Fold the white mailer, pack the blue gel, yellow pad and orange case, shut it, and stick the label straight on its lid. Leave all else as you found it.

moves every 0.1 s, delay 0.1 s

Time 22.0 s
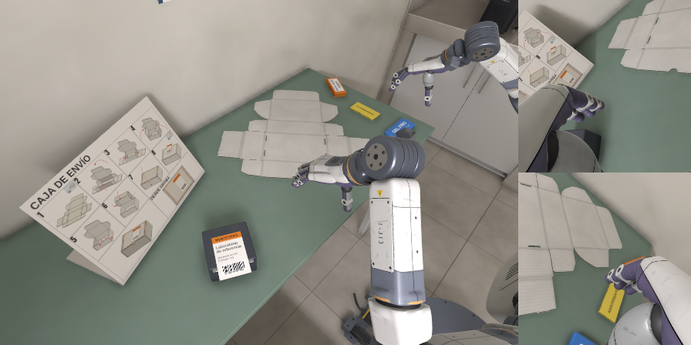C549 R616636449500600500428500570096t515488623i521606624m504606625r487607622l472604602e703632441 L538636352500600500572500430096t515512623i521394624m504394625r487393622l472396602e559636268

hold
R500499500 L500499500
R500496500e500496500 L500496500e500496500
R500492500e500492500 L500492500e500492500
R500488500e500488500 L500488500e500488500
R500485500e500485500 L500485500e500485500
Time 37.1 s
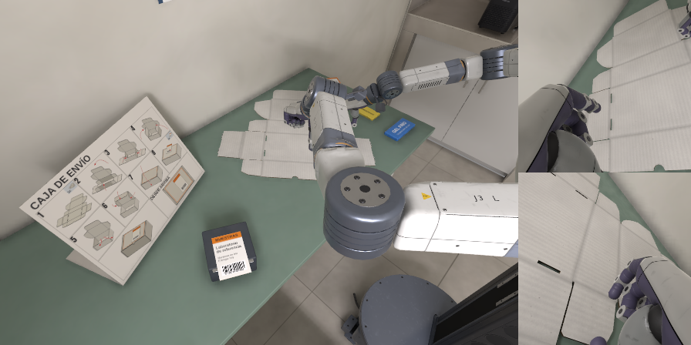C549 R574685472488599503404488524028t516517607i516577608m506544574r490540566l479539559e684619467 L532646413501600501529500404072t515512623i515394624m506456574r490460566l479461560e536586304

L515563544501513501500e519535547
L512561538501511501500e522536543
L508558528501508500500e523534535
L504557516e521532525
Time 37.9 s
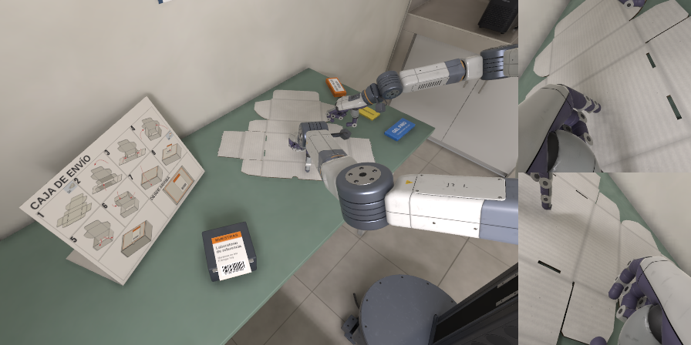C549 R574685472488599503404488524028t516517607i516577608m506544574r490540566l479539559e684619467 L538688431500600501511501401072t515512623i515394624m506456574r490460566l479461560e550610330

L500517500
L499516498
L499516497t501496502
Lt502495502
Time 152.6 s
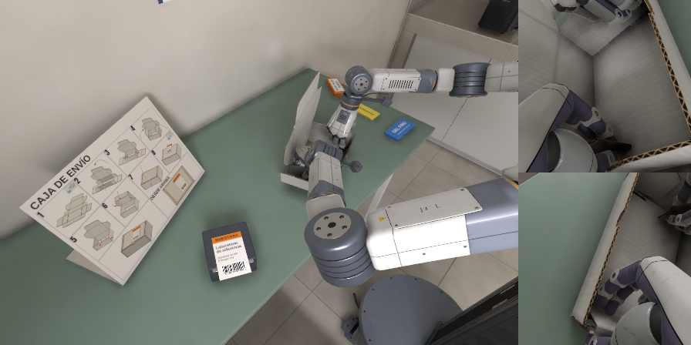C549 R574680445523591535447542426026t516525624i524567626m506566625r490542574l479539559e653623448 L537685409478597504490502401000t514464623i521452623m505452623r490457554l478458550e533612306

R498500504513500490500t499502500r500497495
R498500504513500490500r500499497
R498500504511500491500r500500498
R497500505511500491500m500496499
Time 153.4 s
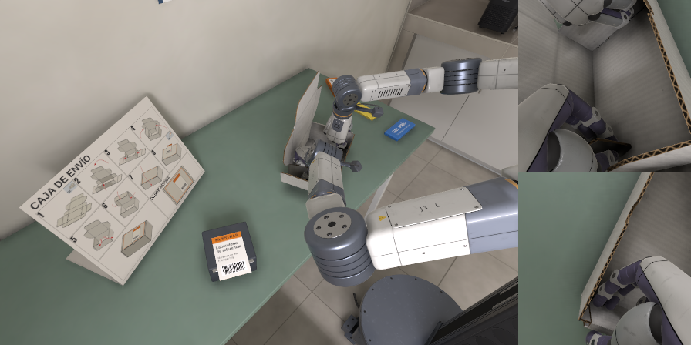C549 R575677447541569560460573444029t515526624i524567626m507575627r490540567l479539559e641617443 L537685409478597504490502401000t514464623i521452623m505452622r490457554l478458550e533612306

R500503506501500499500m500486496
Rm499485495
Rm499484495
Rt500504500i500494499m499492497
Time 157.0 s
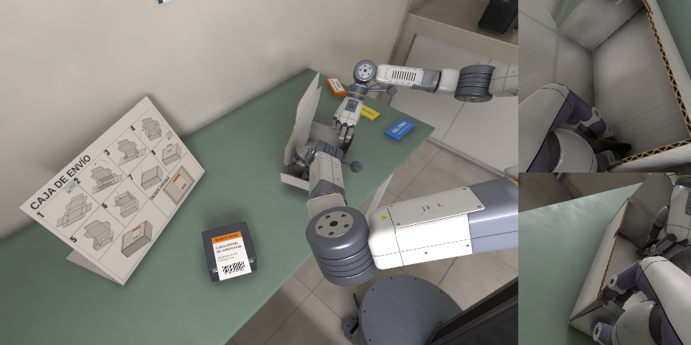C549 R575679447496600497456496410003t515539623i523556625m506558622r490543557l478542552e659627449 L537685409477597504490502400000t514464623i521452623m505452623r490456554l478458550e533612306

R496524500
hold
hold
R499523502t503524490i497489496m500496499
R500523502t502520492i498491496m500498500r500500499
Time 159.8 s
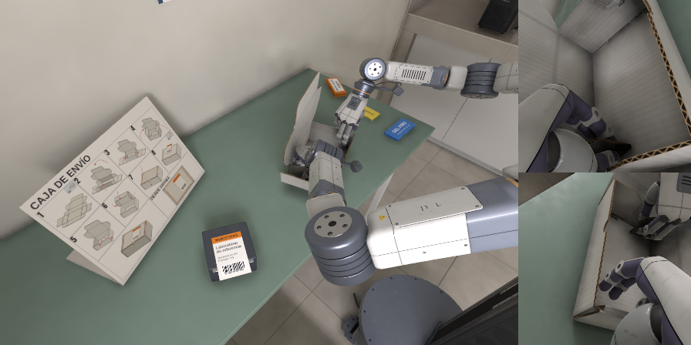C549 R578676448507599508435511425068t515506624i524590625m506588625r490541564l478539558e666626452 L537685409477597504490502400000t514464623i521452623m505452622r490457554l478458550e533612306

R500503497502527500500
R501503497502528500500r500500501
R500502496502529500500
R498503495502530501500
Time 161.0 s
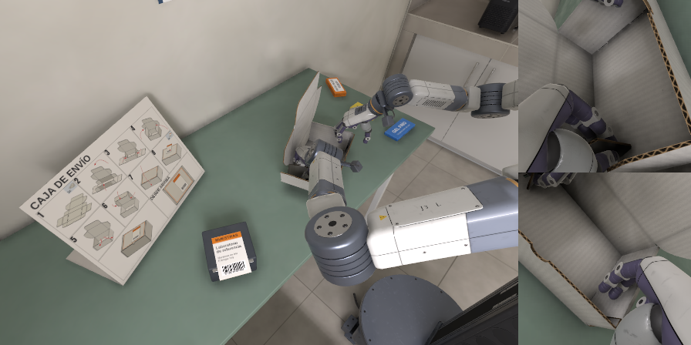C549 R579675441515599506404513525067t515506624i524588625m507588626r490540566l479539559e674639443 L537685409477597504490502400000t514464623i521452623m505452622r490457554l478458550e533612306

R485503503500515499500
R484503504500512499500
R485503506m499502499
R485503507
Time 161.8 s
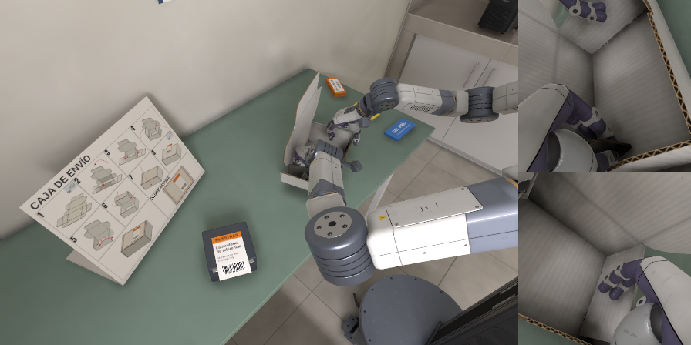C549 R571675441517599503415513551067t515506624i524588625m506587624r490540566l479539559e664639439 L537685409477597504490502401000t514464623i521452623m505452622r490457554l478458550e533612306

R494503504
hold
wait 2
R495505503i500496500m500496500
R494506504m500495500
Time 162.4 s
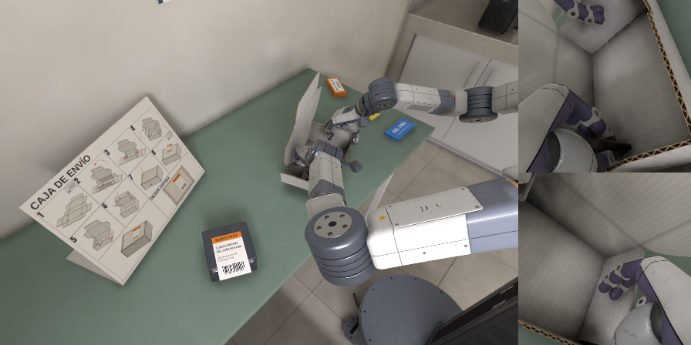C549 R570675441517599503415513551068t515505624i524588625m506588625r490540566l479539559e663639439 L537685409477597504490502401000t514464623i521452623m505452622r490457554l478458550e533612306

R494508504i500496500m500495500
R494508503i500495500m500495500
R495508503t500502500
R496508503t500510501m499497500
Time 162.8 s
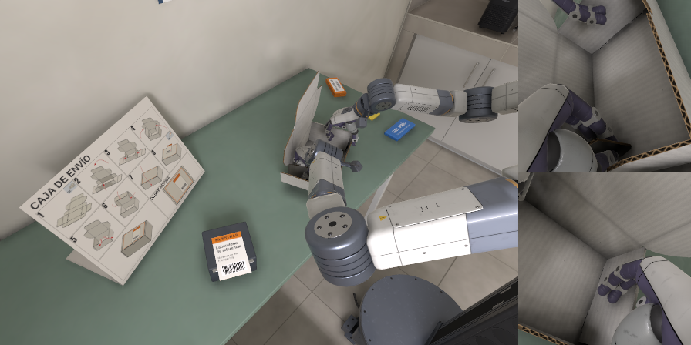C549 R570676442517599503415513551064t515503624i524583626m507582625r490540566l479539559e663639439 L537685409477597504490502401000t513464623i521452623m505452623r490457554l478458550e533612306

R497507505t501526499i499492499m499491498r500500497l500500498
R498507506t502540494i499485498m499485496
R498505507t503537492i499486498m499485496r500500497l501500497
R497504505t503527492i499485497m499485497r500500497
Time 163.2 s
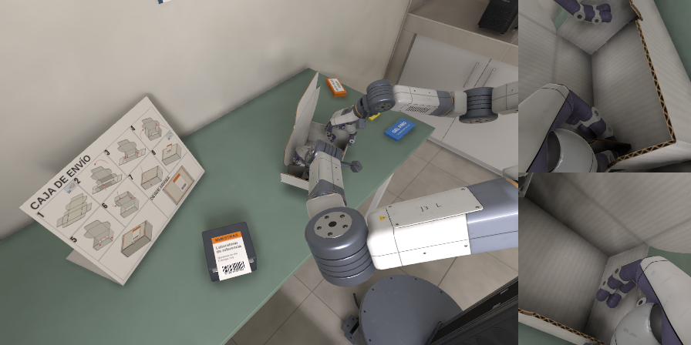C549 R570677443517599503415513551035t514522624i523572625m506572623r490540564l478539558e664639439 L537685409477597504490502400000t513464623i521452623m505453622r490457554l478458550e533612306

Rt502510498i500491499m500491500l501501498
Rt501500501i500497501m500496502r500500497l500500498
Rt501498501l500500498
Rt501485503i501512502m500512503r500500502l500500502
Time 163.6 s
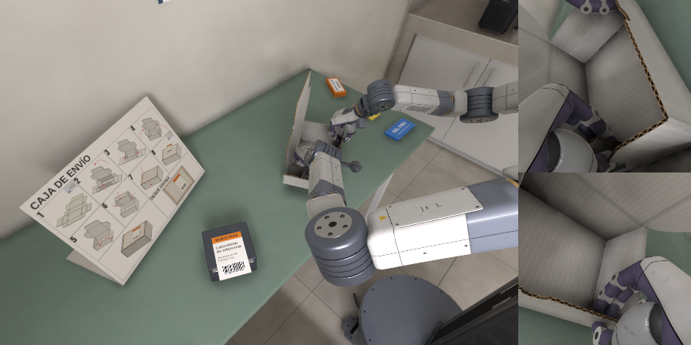C549 R571678443517599503415513551006t514538621i522559623m506559621r490540561l479540555e664639439 L536685409477597504490502400000t513464623i521451623m505453622r490457554l478458550e533612306

Rt502474503i501519502m501520503l500499503
Rt502475501m500520502r500500503
Rt500489500m500515500r500500502l500500502
Rt500501500m500510500r500500502
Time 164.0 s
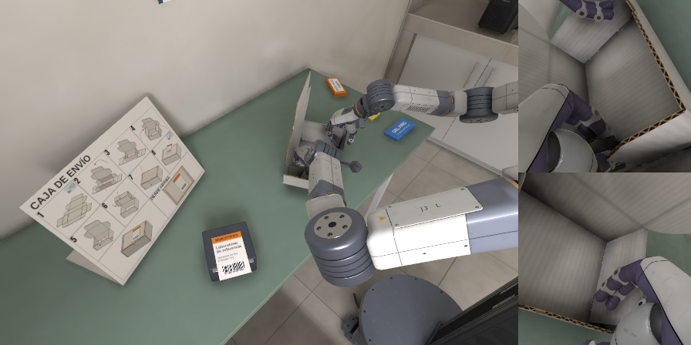C549 R570678443517599503415513551041t515517625i523574626m506573625r490540563l479539557e664639439 L536685409477597504490502400000t513464623i521451623m505453622r490457554l478458550e533612306

Rr500500502l501500502
hold
R497502503500500500500t500492500i500510500m499514499
R500499502501497503500t500479500i500522500m498528498
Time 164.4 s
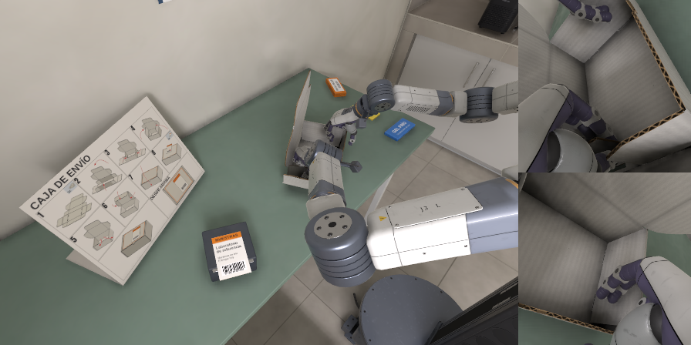C549 R570678443517599503415513551052t515513625i523579626m507583625r490540565l479539559e664639439 L536685409477597504490502400000t513464623i521451623m505453622r490456554l478458550e533612306

R502497501502495504500t500477499i500522499m498533496
R500497501501495503500t500484498m498528495
R495499502500495501500i500506498m497518495
R491501505500495500500m497508498
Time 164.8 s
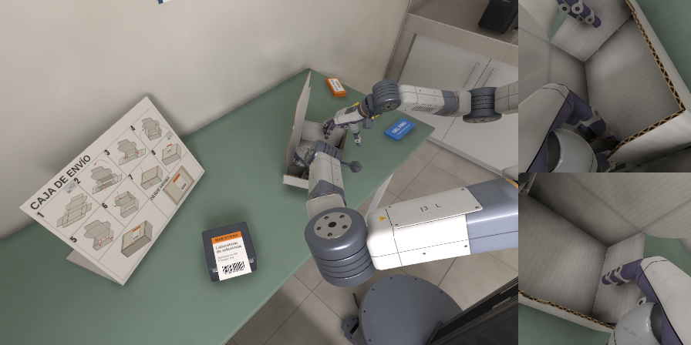C549 R571676442512599505412508546096t515490624i523603625m507615622r490540565l479539559e667639440 L536685409477597504490502400000t513464623i521451623m505453622r490456554l478458550e533612306

R491502506500495499500m498501500
R492503506500495499500m498496502
R493503505500496499500m499494502
R494503505500496500500m499492503
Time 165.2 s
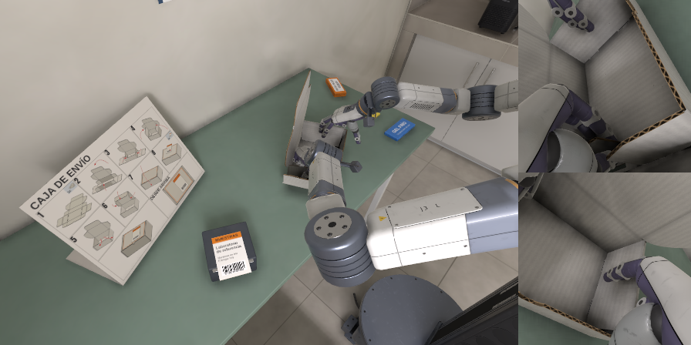C549 R569675443512599506409508540096t515488623i524606624m505620621r490540565l479539559e667638441 L536685409477597504490502400000t513464623i521451623m505453622r490456554l478458550e533612306

R495503504m500492503
R495503505499498499500m500492502
R494503505499498499500m500493502
R494503505m500494501
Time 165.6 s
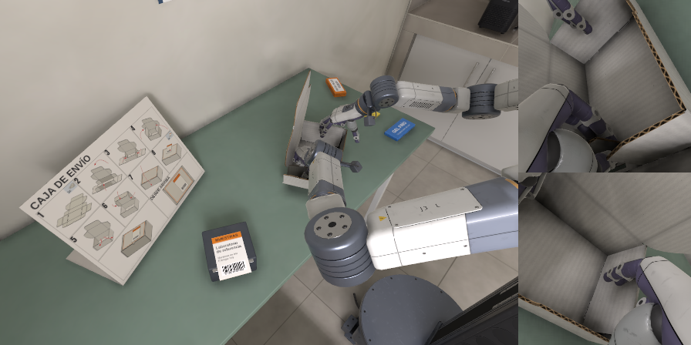C549 R569675444511599507407508536096t515488623i524606624m506611625r490540565l479539559e667638442 L536685409477597504490502400000t514464623i521451623m505453622r490456554l478458550e533612306

R495503505
R495503506m499497500
R495504507
R495505507
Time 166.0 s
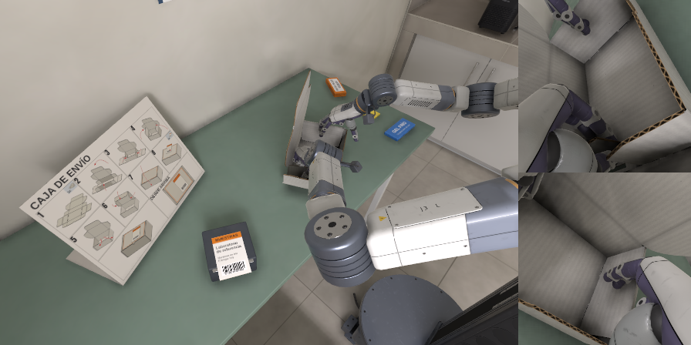C549 R568675445511599507407508535096t515488623i524606624m507606625r490540565l479539559e666637443 L536685409477597504490502400000t514464623i521451623m505453622r490456554l478458550e533612306

R496505508
R496506509m499501500
R497507509m498502500
R497508508m497504500
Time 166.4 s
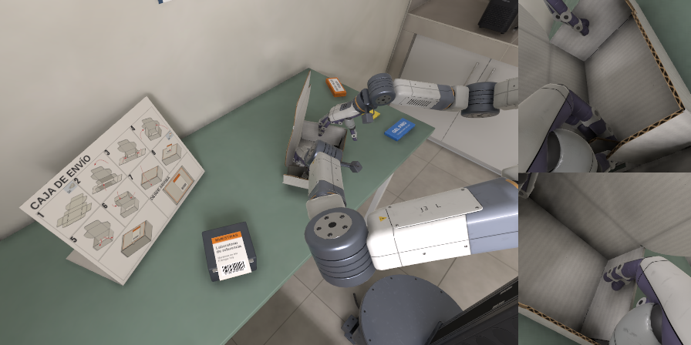C549 R567676447511599507406508534096t515488623i524606624m508602625r490540565l479539559e666637443 L536685409477597504490502400000t513464623i521451623m505453622r490456554l478458550e533612306

R498510507
R498512507m496506500
R498512507m496506500
R497512506m495505500
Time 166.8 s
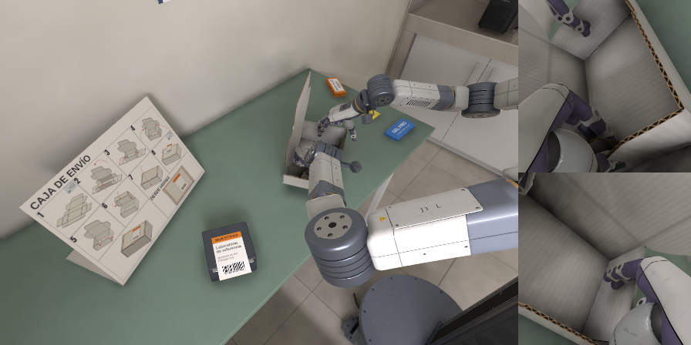C549 R567677447510599507406508534096t515488623i524606624m508604626r490540565l479539559e666637443 L536685409477597504490502400000t513464623i521451623m505453622r490456554l478458550e533612306

R498512506
hold
Rm495502499
Rm495501499r500501501
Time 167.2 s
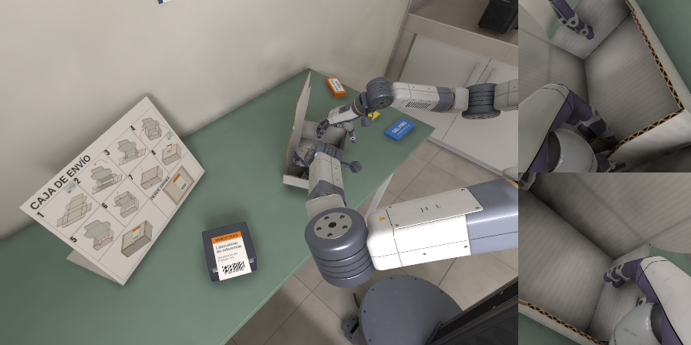C549 R567679447510599507406507533096t515488623i524606624m508608626r490540565l479539559e666637442 L536685409477597504490502400000t513464623i521451623m505453622r490456554l478458550e533612306

hold
Rm494501500
Rm494500500
hold
R497507507
R498510507m494499501r499500500
R498512507
R498515507
R498516507
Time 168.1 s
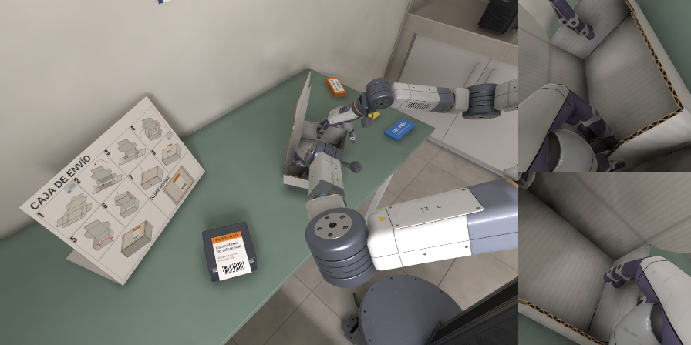C549 R567679447509599508406506533096t515488623i524606624m507607625r490540566l479539559e667638442 L536685409477597504490502400000t513464623i521451623m505453622r490456554l478458550e533612306

Rm493500500
hold
Rm492501500
hold
Rr500501502
Rt503516502
Rt503522503
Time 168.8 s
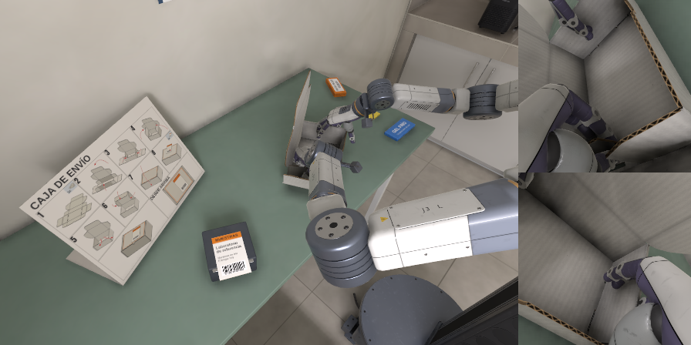C549 R567679448508599508406505533096t515488623i524606624m508605626r490540565l479539559e667638442 L536685408477597504490502400000t513464623i521451623m505453622r490456554l478458551e533612306

Rt503521501
Rt502515499
Rt501511498
Rt502514497
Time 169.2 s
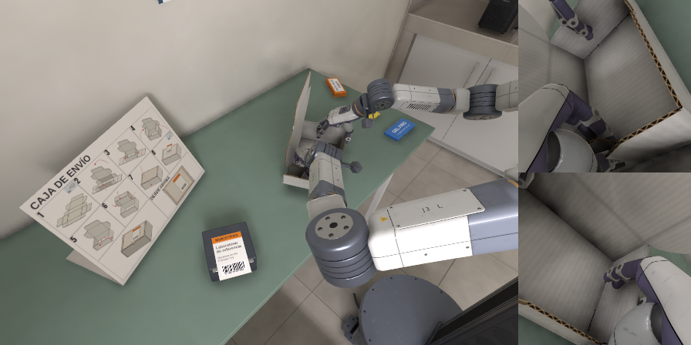C549 R567679448508599509406505533080t519511625i524606624m507606625r490540566l479539559e667638442 L536685408477597504490502400000t513464623i521451623m505453622r490456554l478458551e533612306

Rt502516498m492501500
Rt502517498
Rt502516499
Rt501514500
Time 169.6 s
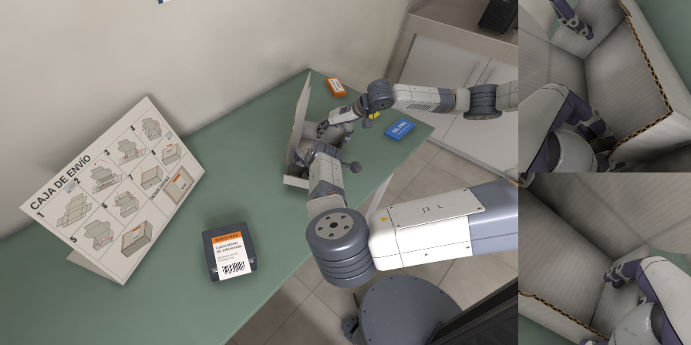C549 R567679447508599509406505533074t520517624i524606624m507606625r490540566l479539559e667638442 L536685408477597504490502400000t513464623i521451623m505453622r490456554l478458551e533612306

Rt501511500
hold
hold
R499518507
R499521507 L498528495
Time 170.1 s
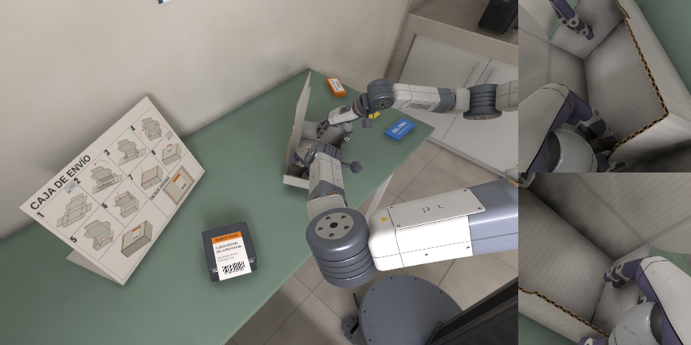C549 R567679447509599508406505533073t519519626i524606624m507607625r490541566l479539559e667638442 L536685408477597504490502400000t513464623i521451623m505453622r490456554l478458551e533612306

R499524507 L497524495
R499526507 L497518496
R500528507 L496513497
R500529506t499497498 L496508499
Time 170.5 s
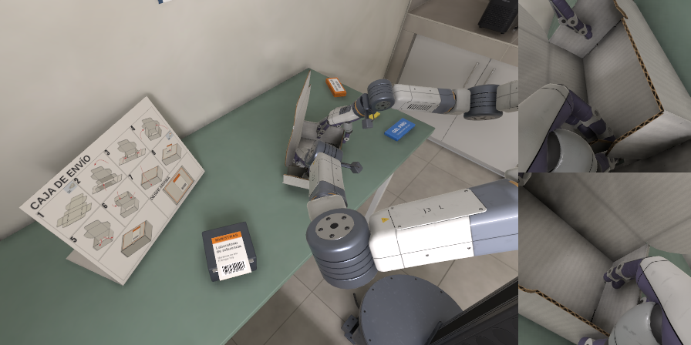C549 R567679448507599509406504533072t520518626i524606624m507606625r491540566l479539559e667638442 L536684407477597503490501400000t513464623i521452623m505452623r490456555l478458551e533612306

R501530506t498496497 L495505500
Rt499500497 L495503502
Rt499505497
R503527505t499506499
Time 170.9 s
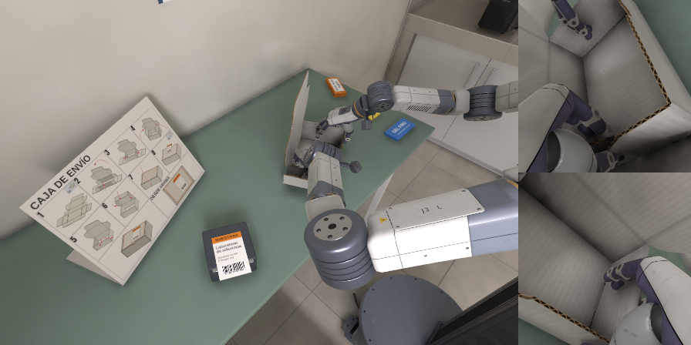C549 R566680448506599510406502533077t519512623i524606624m508604626r491540565l479539559e668639441 L536684407478598502490500400000t513463623i521451623m505451624r490456555l478458551e533611305

Rt499509501
hold
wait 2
R503522505 L498510502
R503517505 L498514502
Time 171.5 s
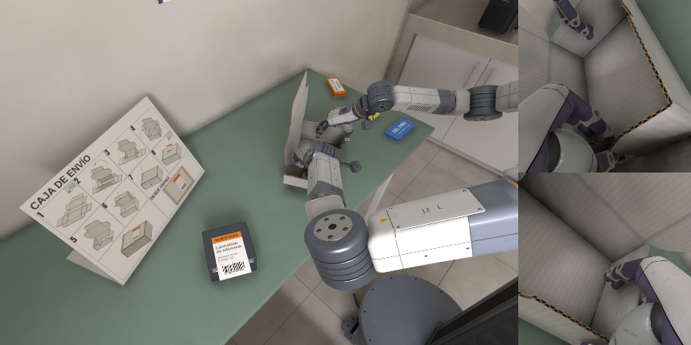C549 R566680448506599510406502533076t518514624i524606624m508604626r491540565l479539559e668639441 L536684407479598503490500400000t513463623i521451623m505451624r490456555l478458551e533611305

R502512505 L499518502
R501507505 L498520500
R500503505499502495500t499502501 L498520498
R500501505502503495500t499502501 L498520497
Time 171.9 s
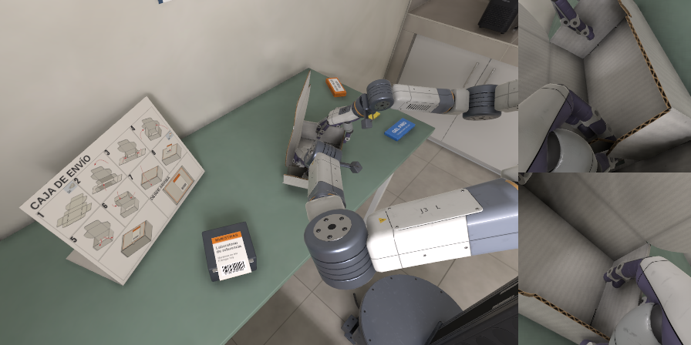C549 R567680448508599508406505533075t518516624i524606624m507607625r490541567l479539559e667638442 L536684408478597504490502400000t514463623i521451623m505452623r490456554l478458551e533612305

R499501505505503496500m492498501
R498503505506503497500t500505500m492496501
R498507505505502497500t501506499
R499512506t501507498e498499500 L498519496
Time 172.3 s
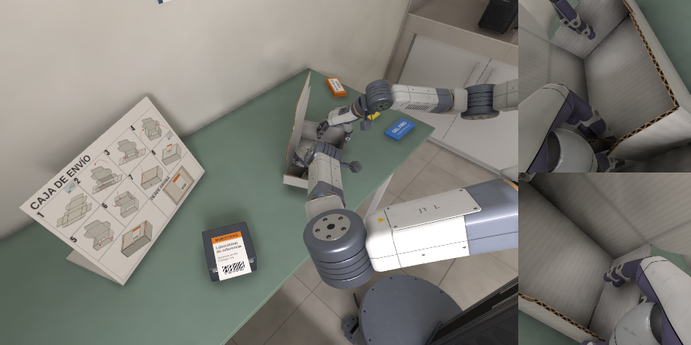C549 R567679447512598513406507533076t517515625i524606624m507608625r490541567l479539559e666638442 L536684408478597504491501400000t514463623i521451623m505452623r490457554l478458550e533612305

R499516506 L498517496
R499521506t500502500 L497514497
R500524506 L497510498
R501528505t501505500 L496507500
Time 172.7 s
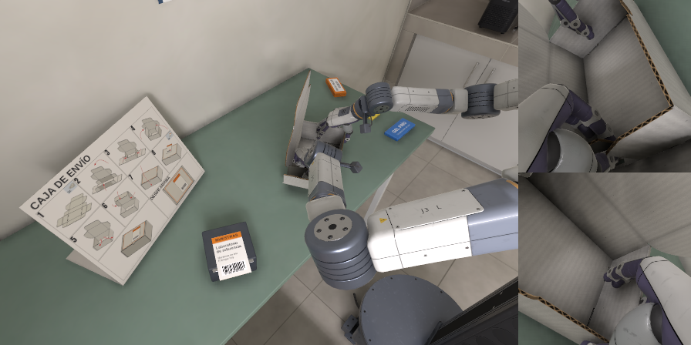C549 R567680448511598516406505533076t518515624i524606624m508606626r491540566l479539559e666637442 L536684407478597503490501400000t513463623i521451623m505452623r490456554l478458551e533612305

R502530505t501509499 L496505501
R502531505t502512499 L496503502
Rt503515498
R503531505
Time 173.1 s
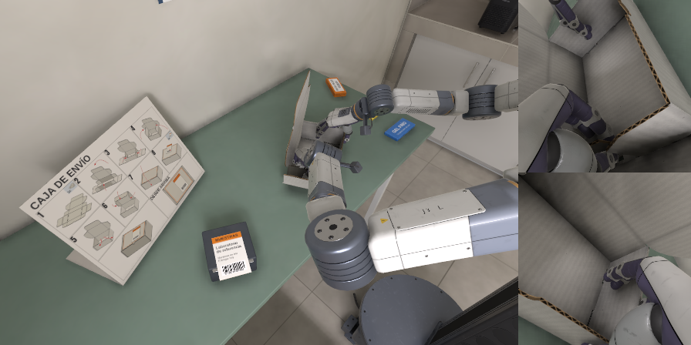C549 R566680448509598518406502533076t517514625i524606624m509604626r491540565l479539559e666638441 L536684406478598502490500400000t513463623i521451623m505451624r490456555l478458551e533611305

hold
R503531505496503494500
hold
hold
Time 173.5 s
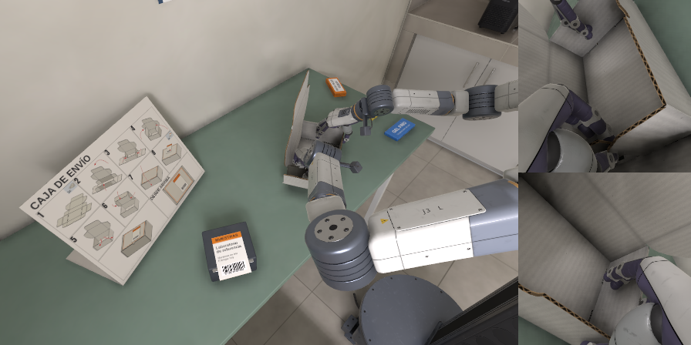C549 R566680448508598519406502533074t518515624i524606624m509604626r491540565l479539559e666638441 L536684406479598502490500400000t513463623i521451623m505451624r490456555l478458551e533611305

Rt499493500m499500500r500500501
Rt499490499m499500500r500500501
Rt499490499m500501500
Rt499497499r499501501
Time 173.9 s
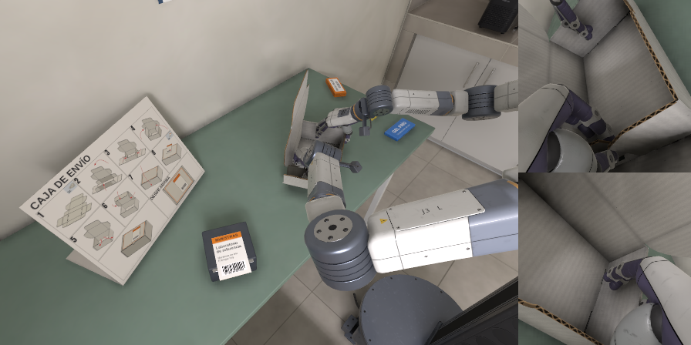C549 R565680448508598519406501534082t517506624i524606624m510602626r492539564l479539559e666638441 L536684406479598503490500400000t513463623i521451623m505451624r490456555l478458551e533611305

Rt500501500m499502500
R505530503t500503500
Rt500505500
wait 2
L496505503
L495504503
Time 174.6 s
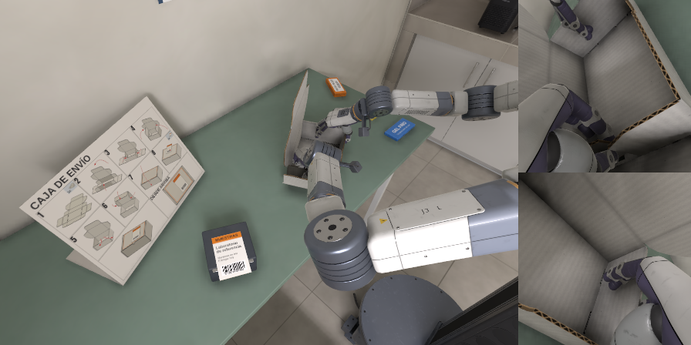C549 R565680448508598520406501535082t517507623i524606624m511601626r492539563l479539559e666638441 L536684406479598502491500400000t513463623i521451623m505451624r490456555l478458551e533611305

L493504504t507466483m499516490
L492504504
hold
hold
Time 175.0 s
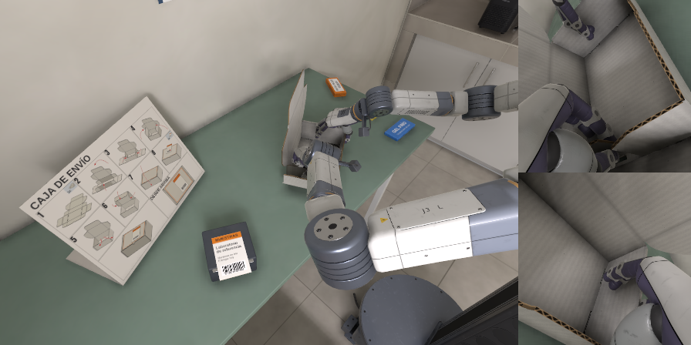C549 R565680448509598520406501535081t517508624i524606624m511602626r492539563l479539559e666638441 L536683407479598503490501400000t514463623i521451623m506451624r490456555l478458551e533611305

hold
Rt502515501
Rt503519501
hold
Rt503521499
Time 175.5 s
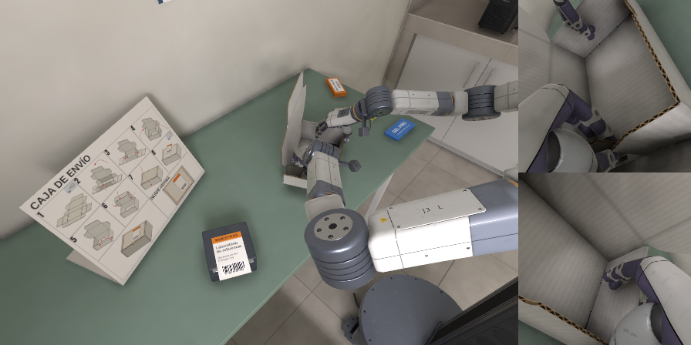C549 R566680448509598520406501535077t517512625i524606624m511602626r491539564l479539559e666638441 L536683407479598503491501400000t514463623i521451623m506451624r490456555l478458551e533610305

Rt504521498
Rt504521496
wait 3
R503524503495502495500 Lt505467483m498517489
R502518501496502494500
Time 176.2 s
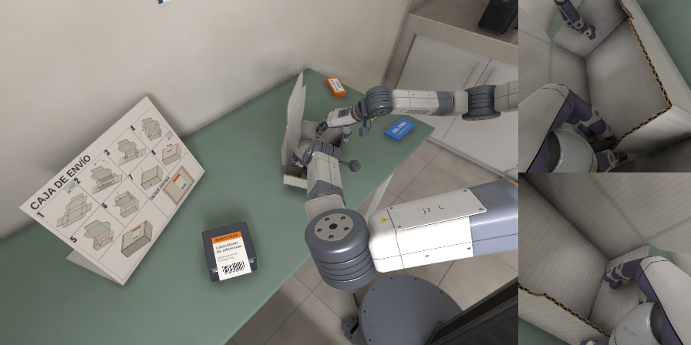C549 R566680448510598520406502534073t518516625i524606624m511603626r491540565l479539559e665638441 L535683407479598503491501400000t514463623i521451623m506451624r490456555l478458551e533610305

R501513501498502494500
R500509500501502495500
R500506499503501496500t499491500
R500505499503501497500t498485499
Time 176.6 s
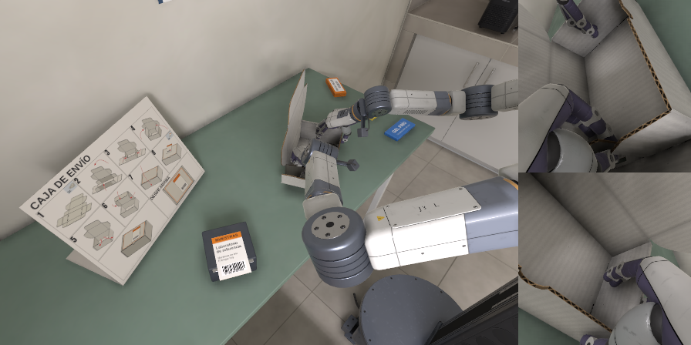C549 R566681448514597521406505535069t519522624i524606624m512606626r491540565l479539559e665638441 L534684408479598502491500400000t514463623i521451623m506451623r490456555l478458551e533610305

Rt498483499
Rm497497501
Rt501502501
Rt501508501
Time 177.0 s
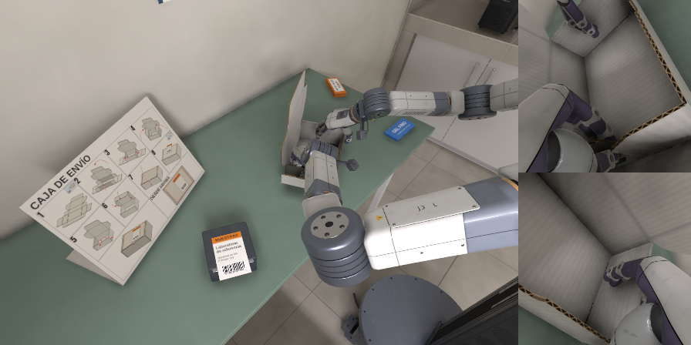C549 R566681448515596524407506535085t517506624i524606624m512606626r491540564l479539559e664638441 L534684408479598502491500400000t514463623i521451623m506451623r490456555l478458551e533610305

Rt501509501
hold
R499501501500500500500 L499501501
hold
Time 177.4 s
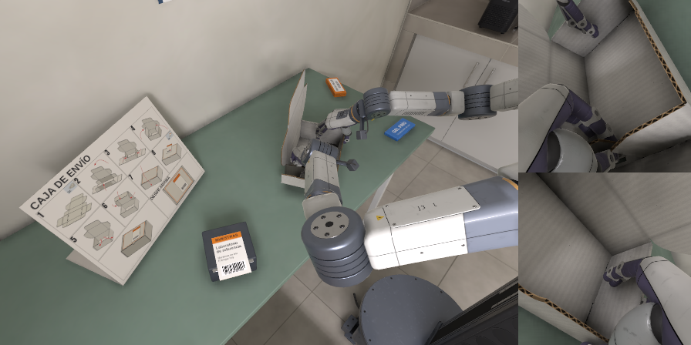C549 R566681448515596524407506535077t518514625i524606624m512606626r491540565l479539559e664638441 L534684408479598502491500400000t514463623i521451623m506451623r490456555l478458551e533610305

hold
Rt500502499
R500502500t501503499
Rt501504499
R500505500500501499500 L499503499
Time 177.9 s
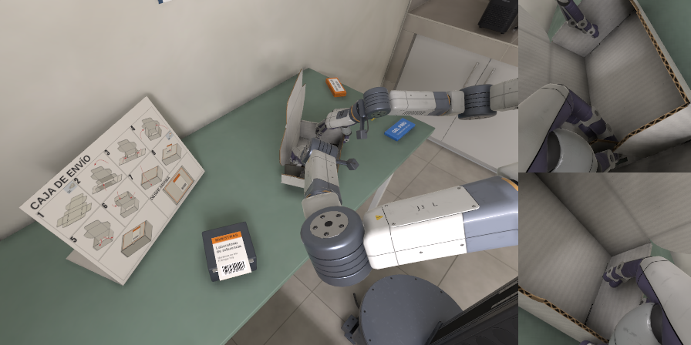C549 R566680448515596524406506535075t519515624i524606624m512605626r491540565l479539559e664638441 L534683408479598502491500400000t514463623i521451623m506451623r490456555l478458551e532610305

R499508501500502498500t500504500 L499505499
R499510501 L498505499
Rt500505501
L498505500
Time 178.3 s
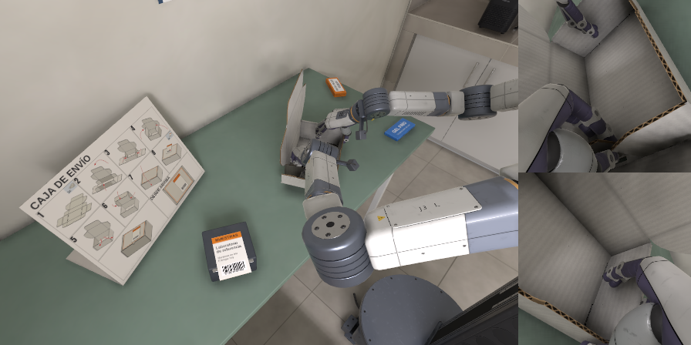C549 R566680448515596524407505536075t518515624i524606624m512605626r491540564l479539559e663637440 L534683407479598502491500400000t514463623i521451623m506451623r490456555l478458551e533610305

hold
hold
R500513501
R500517501
R500521501
